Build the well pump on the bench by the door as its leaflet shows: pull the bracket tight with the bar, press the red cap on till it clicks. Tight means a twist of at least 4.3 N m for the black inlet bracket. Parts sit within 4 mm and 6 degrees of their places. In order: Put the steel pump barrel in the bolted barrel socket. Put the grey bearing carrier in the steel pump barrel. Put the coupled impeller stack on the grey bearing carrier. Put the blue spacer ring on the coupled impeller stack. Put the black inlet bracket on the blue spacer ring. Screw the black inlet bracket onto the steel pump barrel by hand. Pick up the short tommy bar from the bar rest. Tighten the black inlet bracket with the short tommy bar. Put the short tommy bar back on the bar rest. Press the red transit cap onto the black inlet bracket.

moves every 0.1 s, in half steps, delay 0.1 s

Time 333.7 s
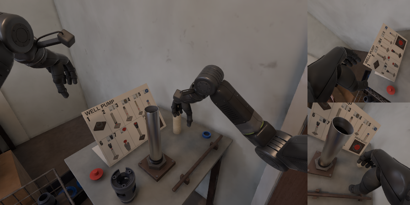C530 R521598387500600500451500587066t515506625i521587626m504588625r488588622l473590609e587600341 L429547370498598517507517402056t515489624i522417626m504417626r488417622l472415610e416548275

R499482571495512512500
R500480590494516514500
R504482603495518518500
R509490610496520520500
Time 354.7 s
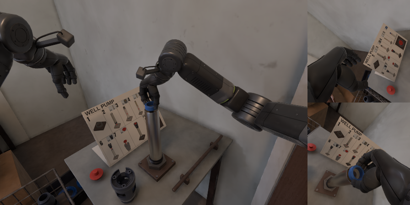C530 R491578387499600501437499578039t514521624i521575626m503575626r487566622l472568609e571574357 L429547370498598517507517402056t515489624i522417626m504417626r488417622l472415610e416548275

R501510498
R501508498
hold
R501500498
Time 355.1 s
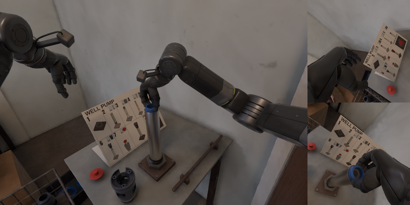C530 R491581387499600501437499578039t514521624i521575626m503575626r487566622l472568609e571576356 L429547370498598517507517402056t515489624i522417626m504417626r488417622l472415610e416548275

hold
hold
Rt502522494i500485497m501491497 L506510494500508500500t500506500i499494499m500495499r500494500l500495499
R501498498t501500500i500499500m500499500 L513526488498518501500t500511500i499489499m500489499r500489500l500491498
Rt500499500i500501500m500501500r500501500l500501500 L517544480497528503500t500516500i500484500m500484500r500485500l500488496
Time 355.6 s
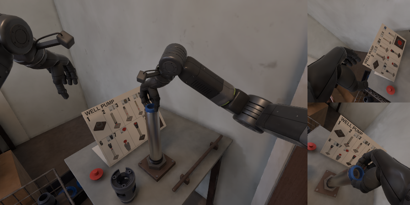C530 R491581387499600501437499578040t514520624i521576626m503575625r487566622l472568609e571576356 L430549369499598517504517402062t515492624i521414625m504414625r488414622l472412609e415549275

Rt500499500i500502500m500502500r500502500l500502500 L522556477495534504500t500517499i500484499m500483500r500483500l500487494
Rt500500499i500502500m500503500r500503500l500503500 L528562475495538504500t500512499i500490499m500488500
R502498499t500499500i500503500m500503500r500504500l500504500 L530566476494540502500i500495499
Rt500491500i500507500m500509500r500512500l500513500 L531566478496540501500
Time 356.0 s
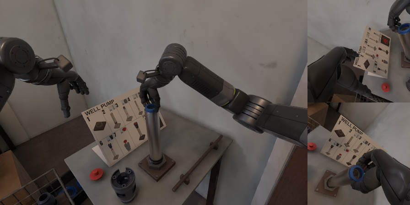C530 R491581387499600501437499578045t514518624i521578626m503577625r487569622l472570609e571576356 L434560365500599514480514403096t515510624i521396625m504396625r488395622l473399604e414556271

R502494499i500507500m501511500r500513500l501512500 L535568479494540502500
R502482499t501495500i500503500r500510500 L538566480495540504500
R501466498i500499500m501500500l500504499 L540568481495542504500
R501460498m500496500 L540570481494542502500
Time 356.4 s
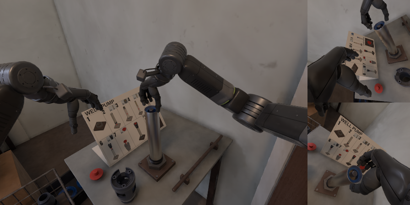C530 R491579387499600501437499578061t515510624i521584626m504587625r487582622l473583610e571575357 L441574361501599511454510412096t515511623i521395624m504395625r488394622l473399604e414563269

R501466498t500501500m500495500 L541570483494540502500
R501478498l500501500 L541574483495540504500
L540578481495540504500
L537584478495540504500
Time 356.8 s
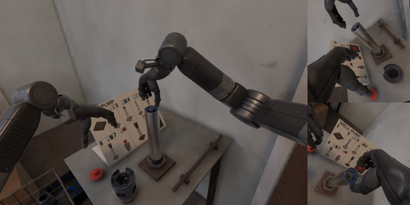C530 R491574387499600501437499577057t515511624i521583626m504582625r487582622l473585609e569572358 L449588358502600507431506428096t515511623i521395624m504395625r488394622l473399604e416570269

L537588478494540502500
L532592475494540502500
L532594475495540504500e517530501
R502498499 L530598474497538503500
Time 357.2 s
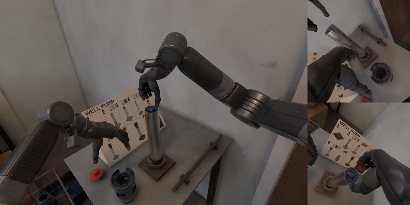C530 R491573387499600501437499578057t515511624i521583626m504582625r487582622l473585609e569572358 L455606353501600502414502449096t515511623i521395624m504395625r488394622l473399604e420578269

L525596478497532503500
L516582485498522501500
L510562491498510501500
L503532495
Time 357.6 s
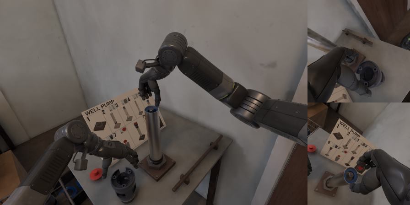C530 R491574387499600501437499578057t515511624i521583626m504582625r487582622l473585609e569572358 L460624350500600500406500467096t515511623i521395624m504395625r488394622l473399604e424584269

hold
L500498500
hold
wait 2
L500516500
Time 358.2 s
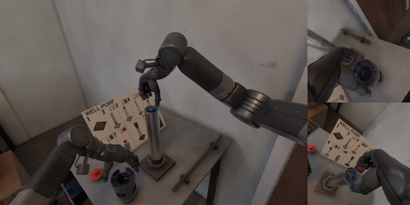C530 R491574387499600501437499578057t515511624i521583626m504582625r487582622l473585609e569572358 L460627349500600500406500467096t515511623i521395624m504395625r488394622l473399604e425585269

L500536500
L502546499500502500500
L502538499
L500522500
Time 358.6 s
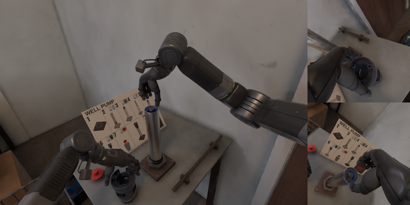C530 R491574387499600501437499578057t515511624i521583626m504582625r487582622l473585609e569572358 L460634350500600500405500467096t515511623i521395624m504395625r488394622l473399604e426588269

hold
L501498498
hold
hold
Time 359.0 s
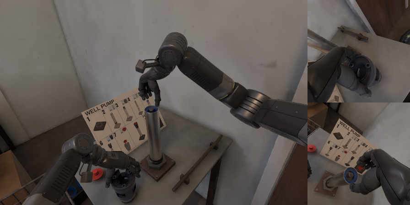C530 R491574387499600501437499578057t515511624i521583626m504582625r487582622l473585609e569572358 L460636350500600500405500468096t515511623i521395624m504395625r488394622l473399604e427589269

R496494514505506503500 Lt500491501i500509501m500506500r500504499l500505503
R490490530511512507500 L499494498t500486501i500515501m500511500r500510499l500510505
R486484548516518510500 L499472498t500486500i500514500m500512500r500511500l500511505
R482482558516520512500 L500448500t500501500i500498500m500512500r500512500l500511502
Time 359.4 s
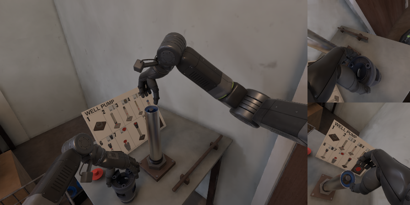C530 R489573391497600505441494581056t515511624i521583626m504582625r487582622l473585609e569571358 L460636350500600500405500468085t515503624i521404625m504403625r488402621l473406608e427589269

R484484551516518510500 L502438499t500491501i499505501m500502500r500507500l500503501
R488488537513514509500 L502444499t500472500i499516501m501506500r500503500l500497499
R493492519507508504500 L501466498t502451495i499525500m501508500r500504500
L502482499t502448492i499526499m501512499r500506500
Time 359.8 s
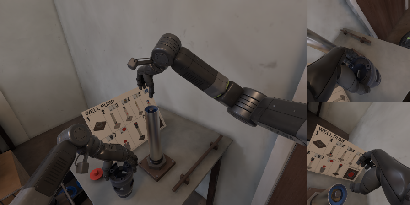C530 R486570401492599515451483586056t515511624i521583626m504582625r487582622l473585609e567570358 L460626350500600500405500468082t515502624i521406625m504405625r488408621l473410609e425585270

L501494498i499527499m501514499
hold
Li499528499
B497497497
B488488490
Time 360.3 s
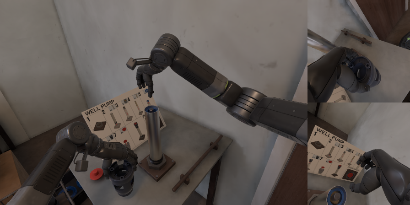C530 R486570401492598515452483586056t515511624i521583626m504582625r487582622l473585609e566570358 L460625350500600500405500468080t516500625i522405625m503404625r487407621l473409608e425585270

B477477480
B471470474
B471471474
B478478481
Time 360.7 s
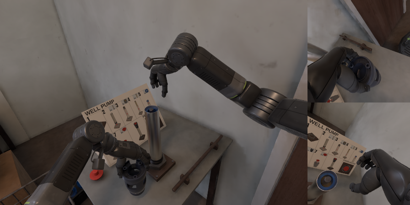C530 R504570400493598516456483588056t515511624i521583626m504582625r487582622l473585609e584570353 L476625350500600500404500472080t516500625i522405625m503404625r487407621l473409608e437585272

R487502500500500500500
R478502503
L480504504499500498500
Lt500451492r501508500
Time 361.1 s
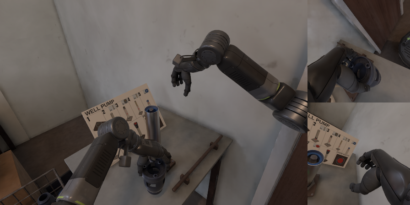C530 R519570398492598516459482590056t515511624i521583626m504582625r487582622l473585609e594570349 L488624350500600500403500476080t516500625i522405625m503404625r487407621l473409608e446585273

hold
hold
hold
hold
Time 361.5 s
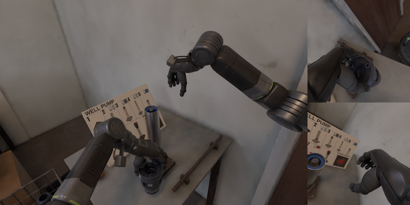C530 R518570399493598516459482590056t515511624i521583626m504582625r487582622l473585609e594570349 L487625350500600500403500476080t515500625i522405625m503404625r488407621l473409608e445585273

hold
hold
L501496498
L501492498
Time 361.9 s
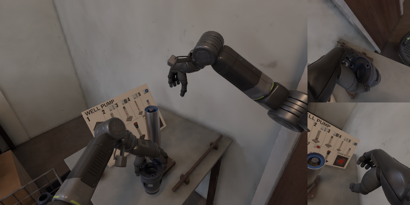C530 R517570399493598516459482590056t515511624i521583626m504582625r487582622l473585609e594570349 L487625350500600500403500476080t515500625i522405625m503404625r488407621l473409608e446585273

L501480498500492500500
L499462496498484501500
L497440497496474501500
L496424495496468501500
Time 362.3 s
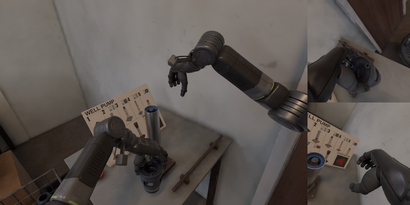C530 R518570399493598516459482590056t515511624i521583626m504582625r487582622l473585609e594570349 L487622350500600499404500471080t515500625i522405625m503404625r488407621l473409608e444584273

L496414495496462501500
L498410494494460502500
L496410495494460502500
L496408495494462502500
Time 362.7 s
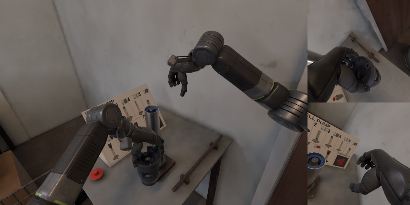C530 R517570399493598516459482590056t515511624i521583626m504582625r487582622l473585609e594570349 L486606349499600496414497449080t515500625i522405625m503404625r488407621l473409608e440579271

L496408495494462502500
L496408495494460502500
L496410495494460502500
L496410495496460501500
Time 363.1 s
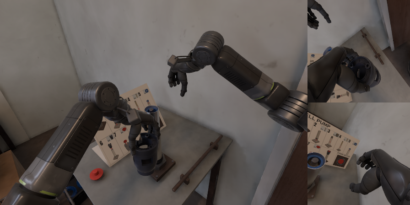C530 R517570399493598516459482590056t515511624i521583626m504582625r487582622l473585609e594570349 L485589348500600492431494428080t515500625i522405625m503404625r488407621l473409608e437571273

L497412497496460501500
L498416501497460503500
L497424505497462503500
L497430509499460502500e504448520
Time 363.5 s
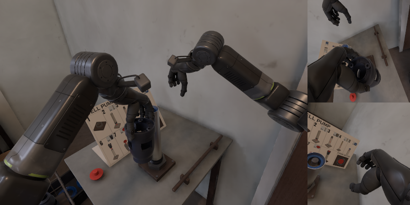C530 R517570399493598516459482590056t515511624i521583626m504582625r487582622l473585609e594570349 L484572348501599489453491412080t515500625i522405625m503404625r488407621l473409608e436562276

L496436514501460502500
L496442520502460501500
L495450525505462503500
L494458529505462503500
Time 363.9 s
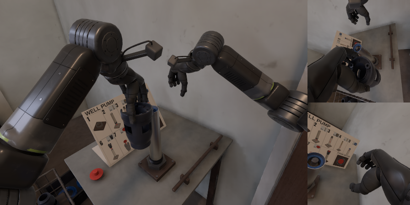C530 R517570399493598516459482590056t515511624i521583626m504582625r487582622l473585609e594570349 L483560351503599490479491403080t515500625i522405625m503404625r488407621l473409608e438553280

L495466533507460504500
L495470539507460504500
L496472541507462504500
L496474541509462503500
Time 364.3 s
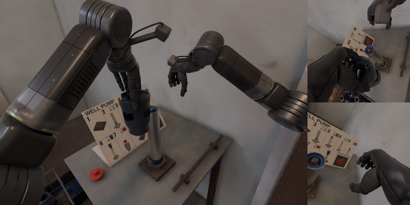C530 R517570399493598516459482590056t515511624i521583626m504582625r487582622l473585609e594570349 L482553358503600495506495400080t515500625i522405625m503404625r488407621l473409608e441547284

L495474539509462503500
L495474539509462503500
L498474540509460503500
L503478543507460504500e542466529
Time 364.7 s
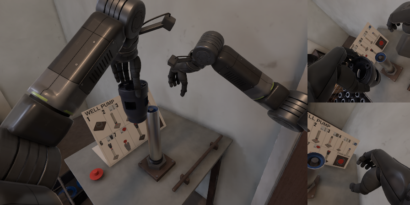C530 R518570399493598516459482590056t515511624i521583626m504582625r487582622l473585609e594570349 L480549367502600501532500405080t515500625i522405625m503404625r488407621l473409608e447542289

L519484549508462506500e552452532
L538490555509462508500e568452538
L557500558507466508500e589466544
Re500496500 L563510556504470507500t500452492i498529499m502515499r502508501e599478545
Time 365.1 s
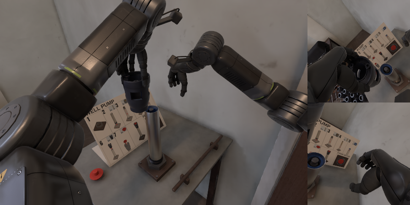C530 R517570399493598516459482590056t515511624i521583626m504582625r487582622l473585609e594570349 L485546379497600507558507419080t515500625i522405625m503404625r488407621l473409608e462532298

L549524537504480505500
L527534519503488503500
L505524503
Lr501507500
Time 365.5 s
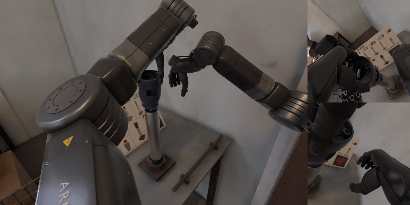C530 R518570400493598516459482590056t515511624i521583626m504582625r487582622l473585609e594570349 L493551386493599507568510427080t514500624i522405625m504404625r488407622l473409608e471532302

hold
hold
L503496497
hold
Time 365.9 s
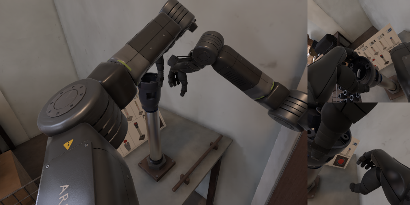C530 R518570399493598516459482590056t515511624i521583626m504582625r487582622l473585609e594570349 L493552386493599508568511427080t514500624i522405625m504404625r488407622l473409608e471533302

R501500502
R509506522
R520516546 Lt502452492
R529522562 L501500498502502501500
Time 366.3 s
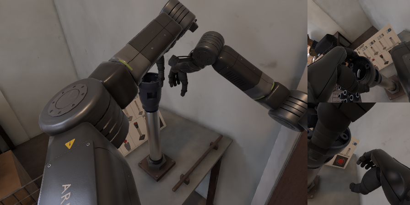C530 R518570401493598516459482590056t515511624i521583626m504582625r487582622l473585609e594570349 L493552386493599508568511427080t514500624i522405625m504404625r488407622l473409608e471533302

R530522564 L502504499504504501500
R527518554 L501506498504504501500
R519512540 L501506496504502501500
R510506520 L503502491t503452493i497529499
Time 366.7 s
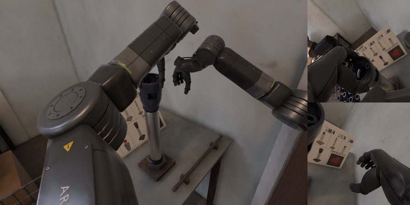C530 R524575414493598516459483590056t515511624i521583626m504582625r487582622l473585609e597570349 L493553387492599510566512426080t514500624i522405625m504404625r488407622l473409608e470535302

L505500490
L504498493499500498500
R499496496 L499498498497500497500
L494498502494500495500
